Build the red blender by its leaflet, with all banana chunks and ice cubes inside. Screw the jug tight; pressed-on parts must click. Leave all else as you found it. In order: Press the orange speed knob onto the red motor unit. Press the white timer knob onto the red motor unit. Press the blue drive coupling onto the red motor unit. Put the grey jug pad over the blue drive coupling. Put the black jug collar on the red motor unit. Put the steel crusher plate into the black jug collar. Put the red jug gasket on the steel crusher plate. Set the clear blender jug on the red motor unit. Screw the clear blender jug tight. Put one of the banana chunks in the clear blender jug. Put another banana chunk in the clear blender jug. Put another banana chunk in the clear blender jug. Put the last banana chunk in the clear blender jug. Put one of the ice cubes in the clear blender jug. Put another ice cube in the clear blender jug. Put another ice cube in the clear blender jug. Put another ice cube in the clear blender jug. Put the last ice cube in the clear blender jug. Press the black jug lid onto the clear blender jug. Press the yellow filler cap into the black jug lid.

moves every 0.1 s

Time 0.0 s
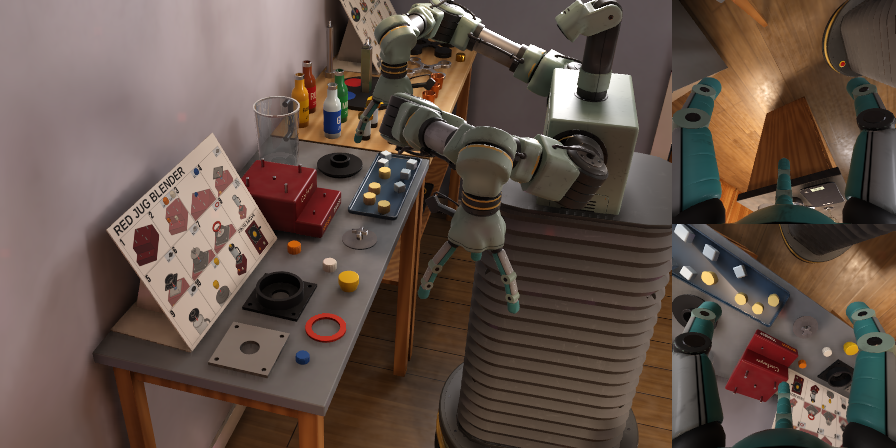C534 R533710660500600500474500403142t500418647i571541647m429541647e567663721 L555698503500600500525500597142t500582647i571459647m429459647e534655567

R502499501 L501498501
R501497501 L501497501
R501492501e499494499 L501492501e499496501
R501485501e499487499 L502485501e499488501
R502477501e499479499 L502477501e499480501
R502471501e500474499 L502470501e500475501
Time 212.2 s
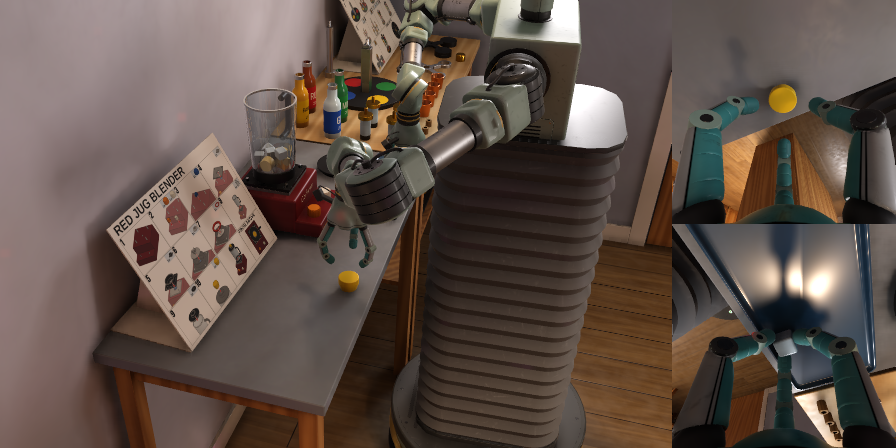C534 R547764708500600499469501595026t500479646i518510646m481512646e562669767 L507748591500600500523500597064t500540646i535480647m466480646e518667525

Rt500507497i493497497m508494496
Ri496498499m507494497
Ri499500501m506493497
Rm505492497
Rm505491497
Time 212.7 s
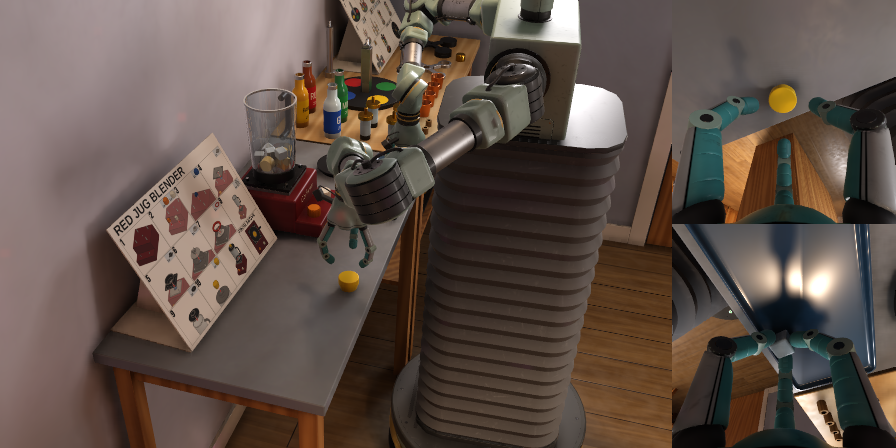C534 R547764708500600499469501595021t500480646i514508645m484512646e562669767 L507748591500600500523500597064t500540646i535480647m466480646e518667525

hold
hold
R501483500
R500466500
R496446499t500507497i500499499m505490496
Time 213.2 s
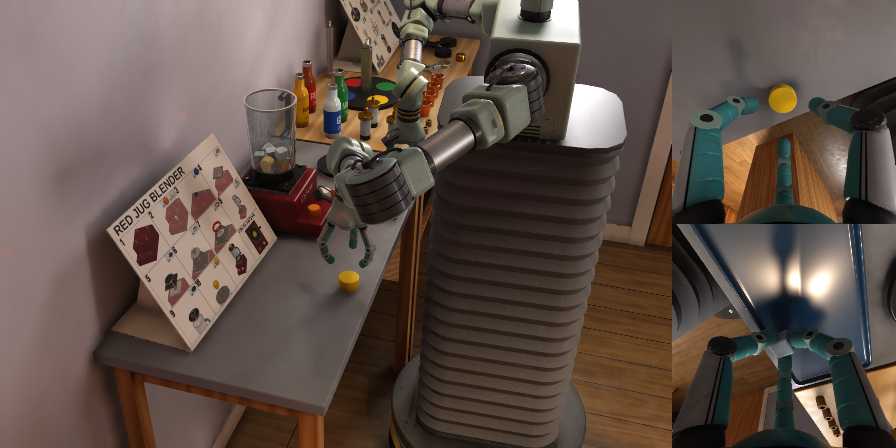C534 R547759708500600499469501595021t500480646i514508645m483511646e562666768 L507748591500600500523500597064t500540646i535480647m466480646e518667525

R492436497
R485431495t500508496i499499499m507489495
R478431492t500510496i498498499m508489494
R470433489i496498499m510488494
R465436486t500511496i497498499
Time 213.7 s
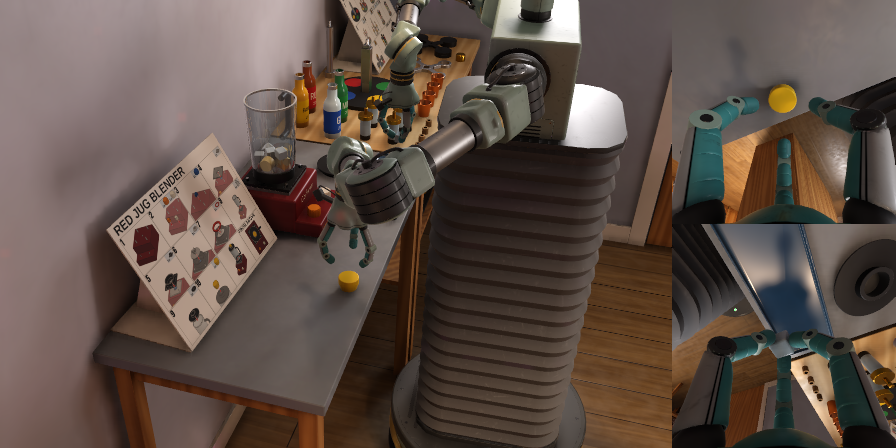C534 R540732706500600499469501595021t500480646i513507644m482510646e561647768 L507748591500600500523500597064t500540646i535480647m466480646e518667525

R460439484m509488493
R456442482t500509496i501501500m508489494
R453446480t500507497i503502502m506491496
R451449479
R449452477t500506497i499500499m506494497
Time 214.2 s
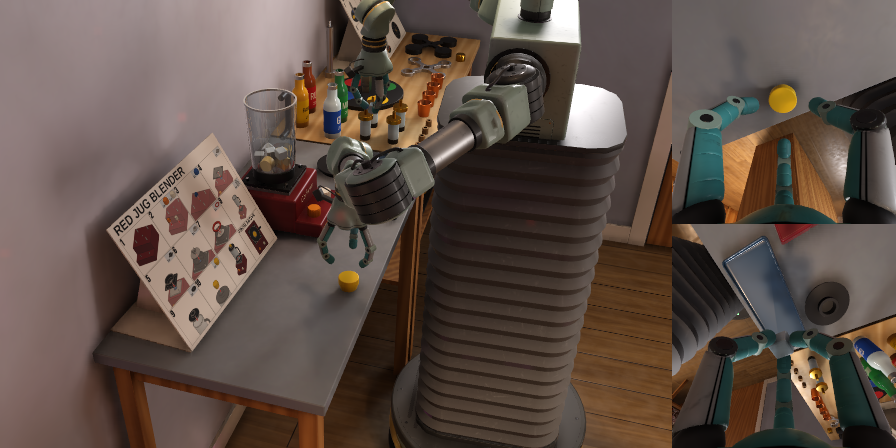C534 R521708699500600499469501595022t500481646i515508645m482510646e553631759 L507748591500600500523500597064t500540646i535480647m466480646e518667525

R447454475t500504498i499500499m505495498
R446456474
R445459473
R444462471
R443465470
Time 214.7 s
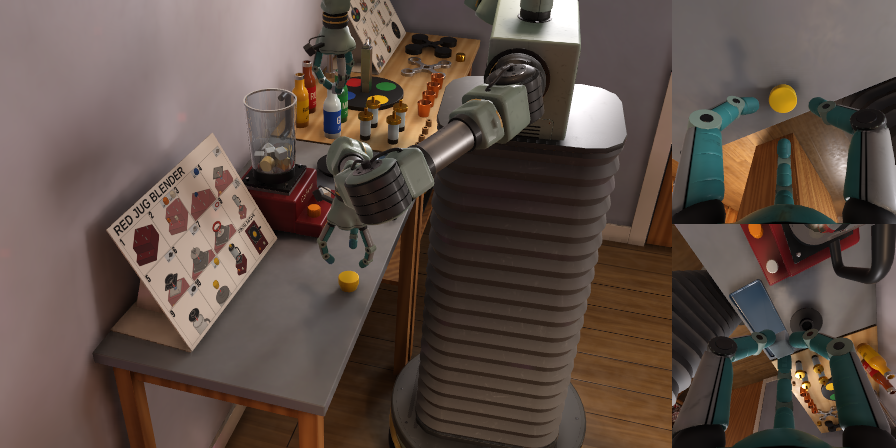C534 R498690687501600499469501595022t500480646i514508644m482511646e541621742 L507748591500600500523500597064t500540646i535480647m466480646e518667525

R442468468
R441472468t500505498m505493497
R442479467t500506498i498499499m506492496
R443487468t500508497i496498498m508491495
R451503471t500509496i495497497m509490494
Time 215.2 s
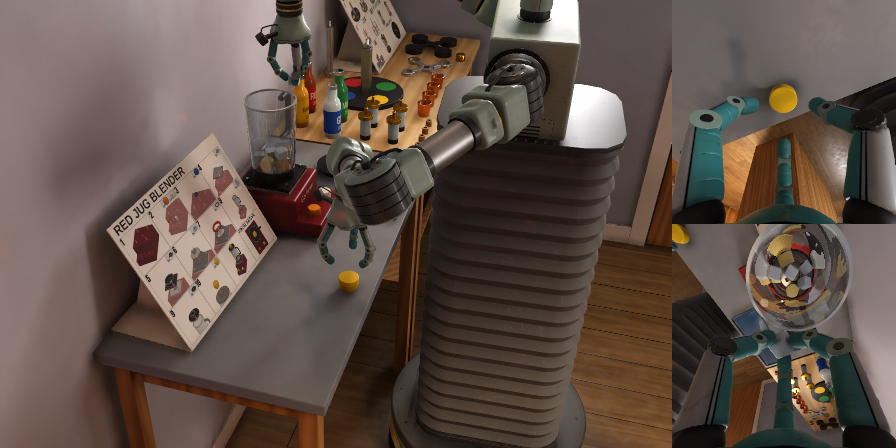C534 R472680673501600499469501595021t500480646i513507644m482511646e529618716 L507748591500600500523500597064t500540646i535480647m466480646e518667525

R461520477t500510496m510489494
R476530486i495497498
R489532494t500508496i496498498m509491495
R497524500t500503498i499499499m504496498
R502514502t500499500i501500500m499500500
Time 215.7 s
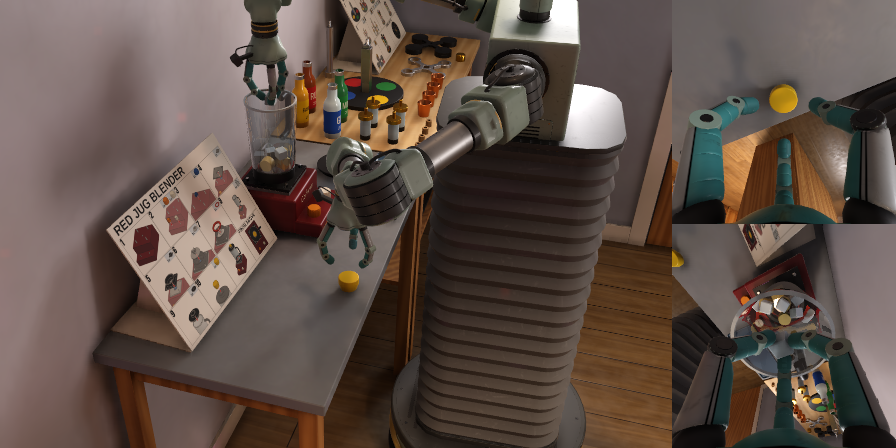C534 R461690666501600499469501595020t500480646i512507643m482511646e523628702 L507748591500600500523500597064t500540646i535480647m466480646e518667525

R502505502t500498500i502501500m498501500
Rt500497500i503502500m497501500
R502500500t500496500i504503500m497502500
Rt500495500i507504501m496502500
Ri507504503
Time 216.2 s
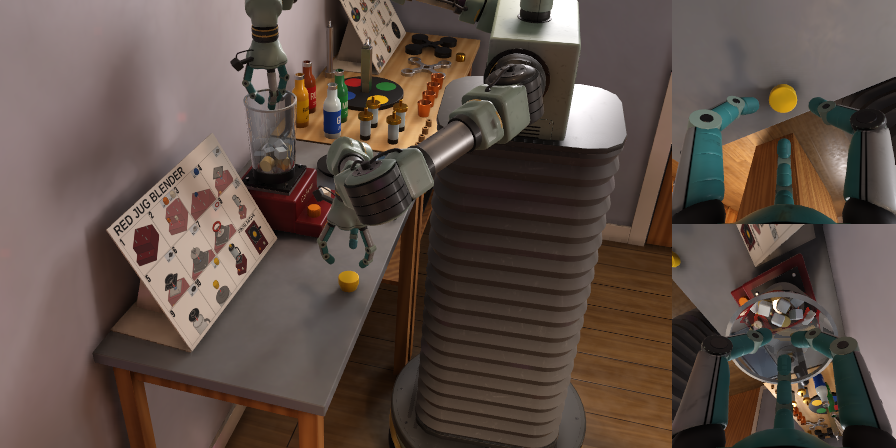C534 R461692667500600499469501595030t500475646i517510643m478513646e523629702 L507748591500600500523500597064t500540646i535480647m466480646e518667525

Rt500497501i507504503
hold
R503498502m499500501
R504498502
R504499502
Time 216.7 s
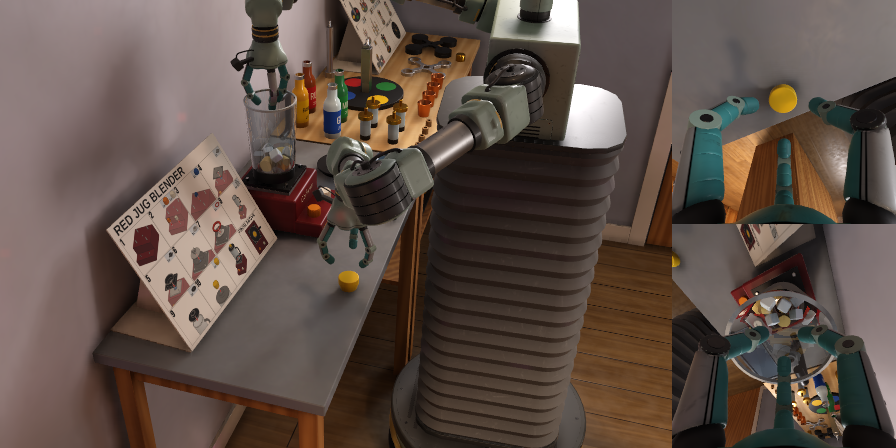C534 R461692667500600499469501595039t500472647i523513646m476514647e523629702 L507748591500600500523500597064t500540646i535480647m466480646e518667525

Ri501501500
hold
hold
R504485504t500495500i504502501m496502500
R508472509t500487500i512506501m489506500
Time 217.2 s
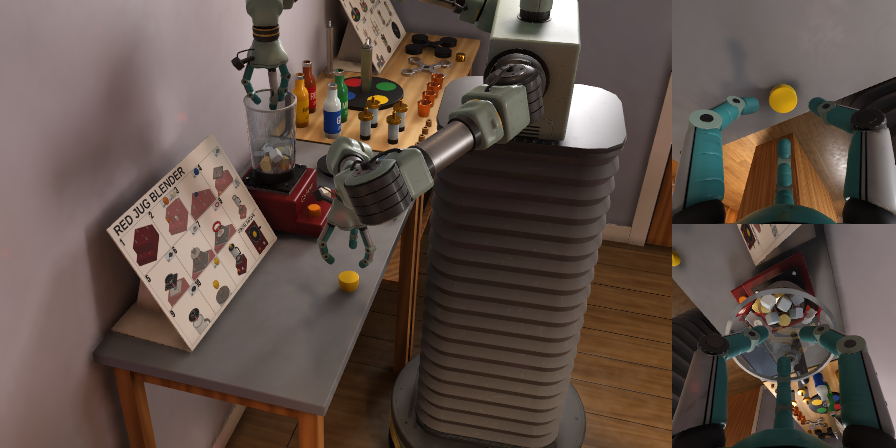C534 R462690667500600499469501595044t500469647i526515647m474515647e523628703 L507748591500600500523500597064t500540646i535480647m466480646e518667525

R519466523t500486500i513507500m488507500
R530474538501500500500
R538488550
R541500555
R542510554
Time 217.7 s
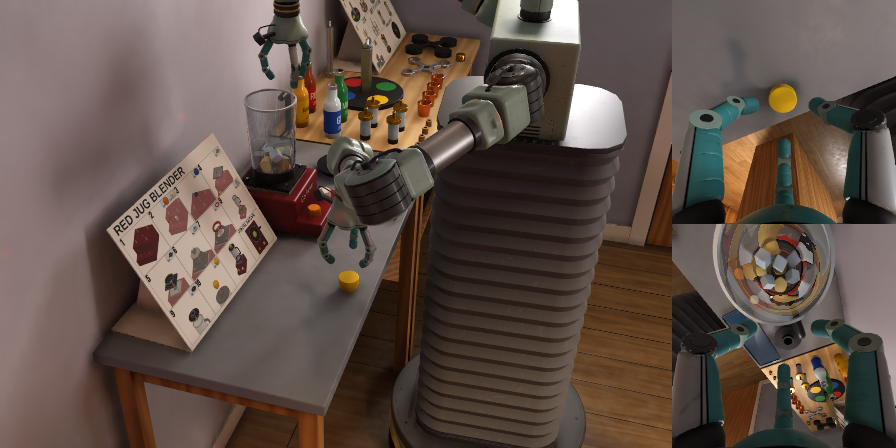C534 R474683684500600500469500595069t500457647i537521647m463521647e531619722 L507748591500600500523500597064t500540646i535480647m466480646e518667525

R540517552
R539524550
R537529548
R536535546
R534539544
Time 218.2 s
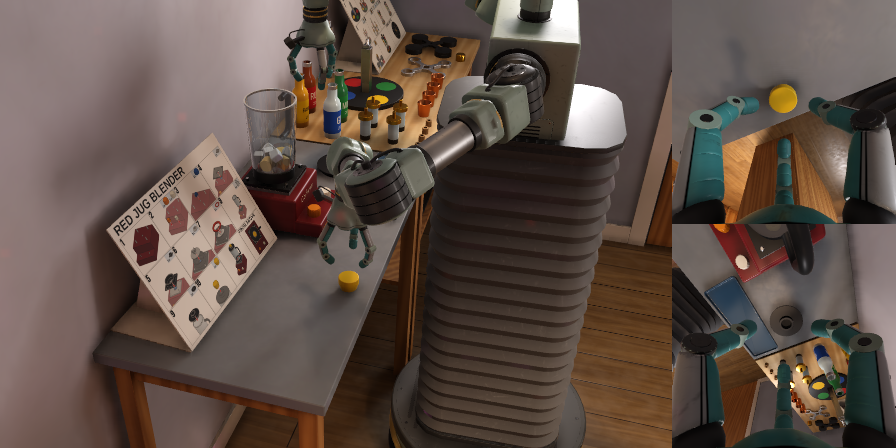C534 R489695705500600500469500595070t500457647i537521646m463521647e543623746 L507748591500600500523500597064t500540646i535480647m466480646e519667525

R531545540
R528549537
R525553532
R522557528
R519560523
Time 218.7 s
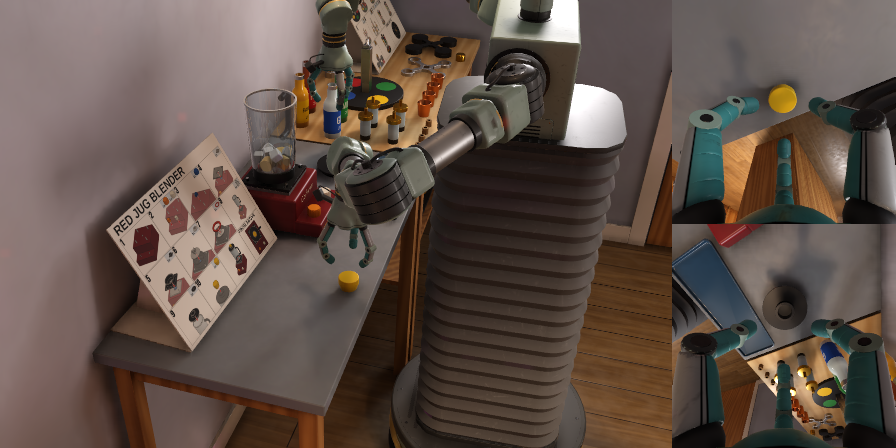C534 R500717719500600500469500595070t500457647i537521646m463521647e553635760 L507748591500600500523500597064t500540646i535480647m466480646e519667525

R515562518
R511561513
R508557509
R505548505
R504537503
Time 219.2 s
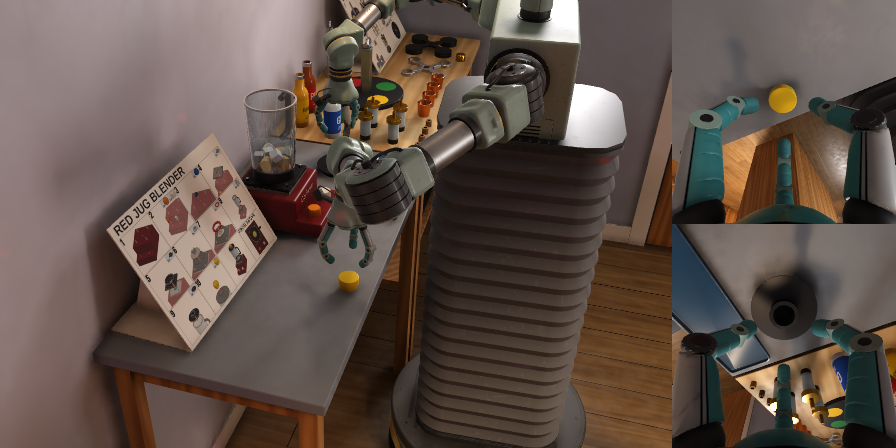C534 R504741724501600500469500595070t500457647i537521646m463521647e554650763 L507748591500600500523500597064t500540646i535480647m466480646e518667525

R502525501
R501516500
R501508500
R501503499
hold
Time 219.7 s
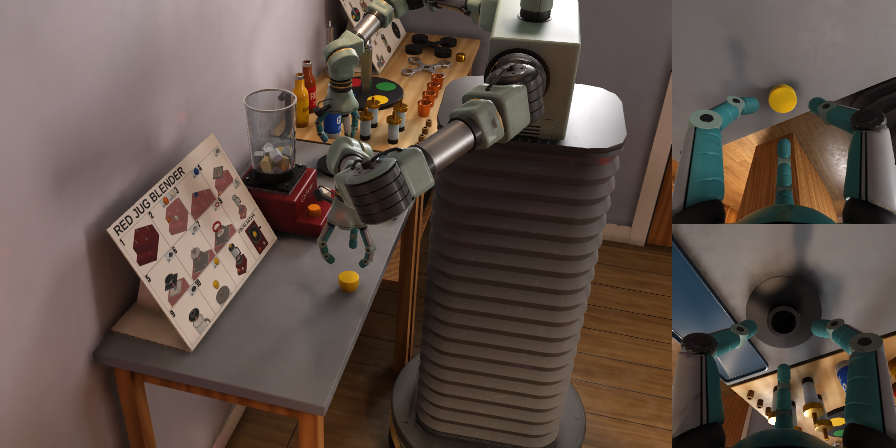C534 R504747724500600500469500595070t500457647i537521646m463521647e553655762 L507748591500600500523500597064t500540646i535480647m466480646e518667525

hold
R501499500
R501500500
R500509499
R499520498
R499529497
